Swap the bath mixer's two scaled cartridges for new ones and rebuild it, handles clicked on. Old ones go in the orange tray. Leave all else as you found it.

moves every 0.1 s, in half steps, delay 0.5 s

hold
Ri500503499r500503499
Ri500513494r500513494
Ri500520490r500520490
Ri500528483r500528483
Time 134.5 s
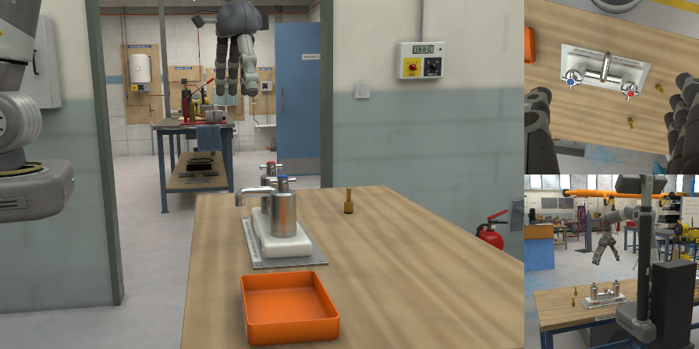C511 R487500506500600500471500596152t500408676i530590678m500590678r470590678e393420479

Ri500522485r500522485
Ri500512491r500512491
Ri500506494r500506494
hold
Rt500501500m500499500
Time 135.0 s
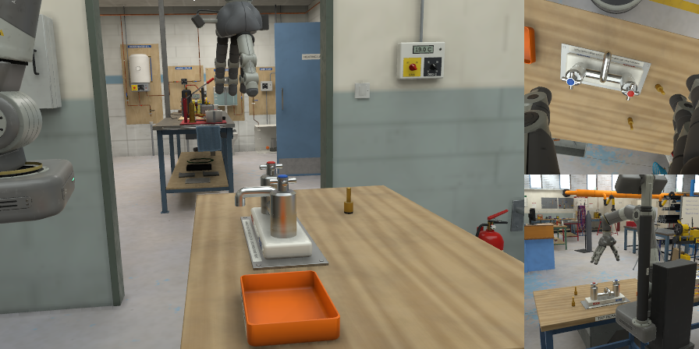C511 R487500506500600500471500596152t500408676i530605671m500590678r470605671e393420479

R507514509500514500500t500509500m500491500
R517534523500536500500t500512500m500488500
R527552535500550500500t500511500m500489500
R532562541500550500500t500509499m500490499
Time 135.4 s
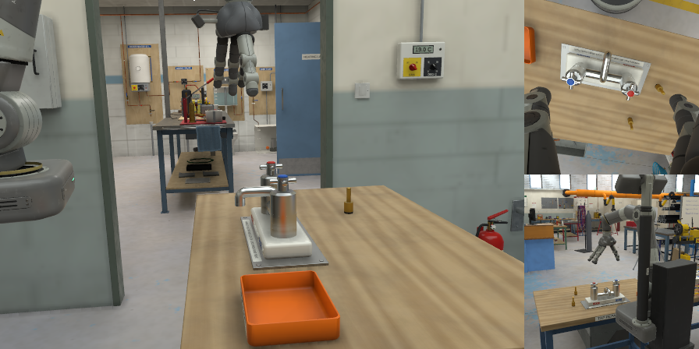C511 R487500507500600500471500596152t500407676i530621660m500590678r470621660e393420479

R532568543500548500500t500508499m500489499
R531568545500548498500t500507500m500489500
R531566545500548498500t500506500m500488500
R530564543500548498500t500507500m500488500
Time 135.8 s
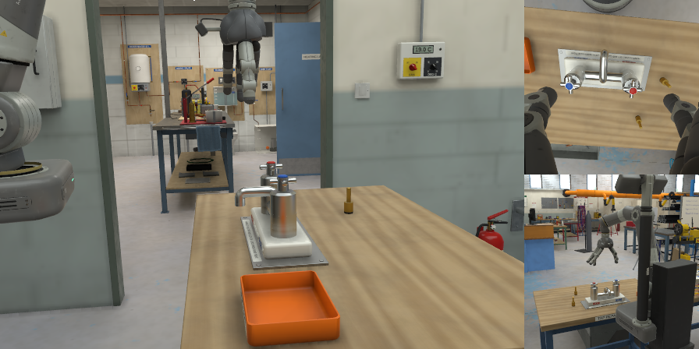C511 R490506510500600500490500599140t500417677i530619662m500580679r470619662e396420480

R528558539500546498500t500508500m500488500
R522546530502544498500t500508500m500488500
R513528518502532498500t500509500m500488500
Rt500509500m500488500
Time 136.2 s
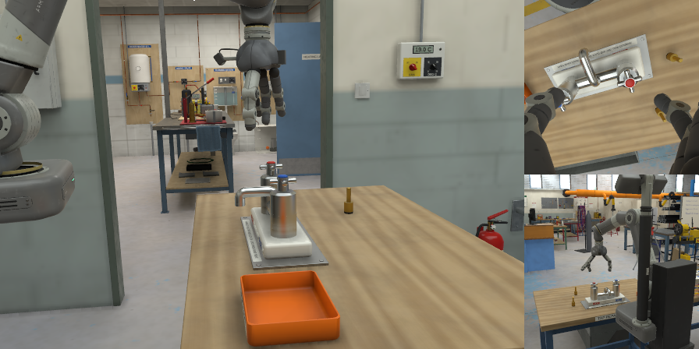C511 R497521520499600499528501596118t500426676i530619662m500567678r470619662e408425485

R500500500500502498500t500509500m500488500
Rt500510500m500488500
Rt500510500m500488500
R500506498t500510500m500495500
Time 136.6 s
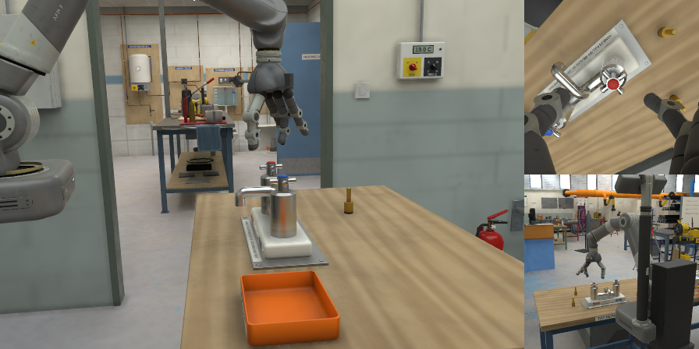C511 R503532527499600500559501581096t500434676i530619662m500552678r470619662e417430490

R500528498t500511500m500495500
R503550496t500512500m500496500
R502556498t500512500
R500550498t500512499
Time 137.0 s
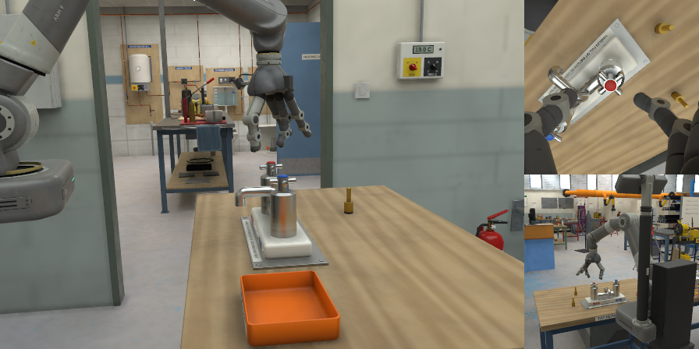C511 R503533528500600500561500579071t500444676i530619662m500538678r470619662e418430491

R498538498t500504499i500505496m500493499r500505496
R498528500t500513496i500502498m500479493r500502498
R500516500t500502500i500505495m500498500r500505495
Rt500511498i500502498m500491497r500502498
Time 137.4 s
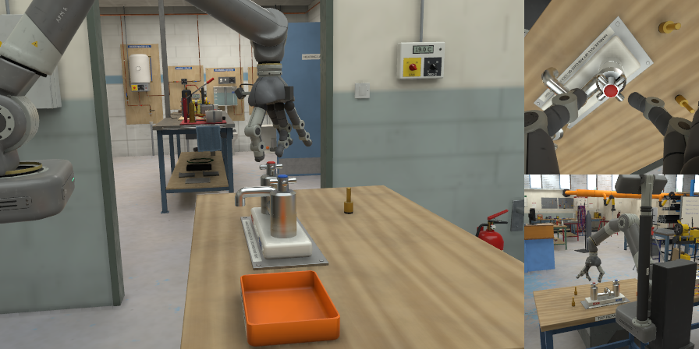C511 R503540527500600500561500579052t500456676i530619662m500532678r470619662e419432492

Rt500500501m500512503
Rm500510502
R500498500m500511502
Rt500498501m500504501
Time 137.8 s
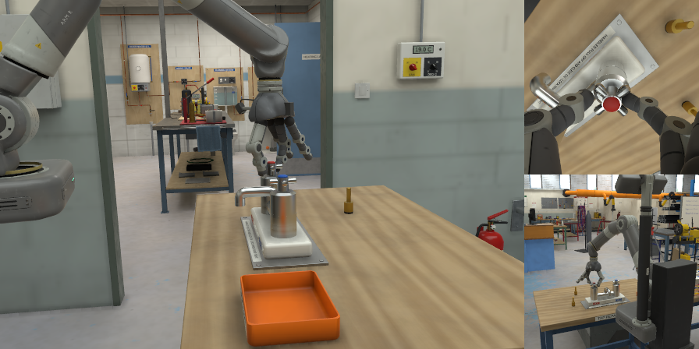C511 R503548527500600500561500579030t500467675i530620662m500520675r470620662e423434492

hold
R500498500m500499500
hold
hold
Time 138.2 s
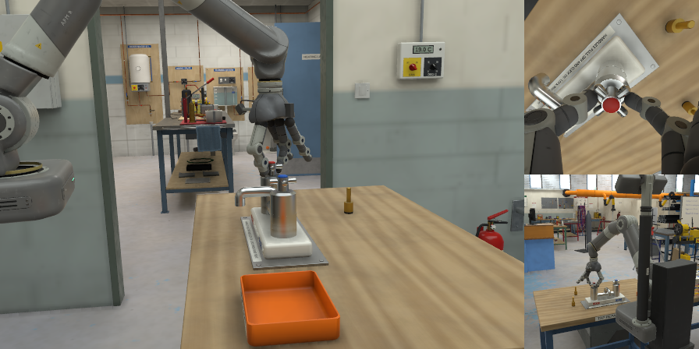C511 R503549527500600500561500579037t500469675i530619662m500529678r470619662e423434492

Ri500506495m500499500r500506495
Rt500505500m500495500
hold
Ri500503497m500495500r500503497
Rt500505500m500495500
Rt500505500m500495500
Rm500495500
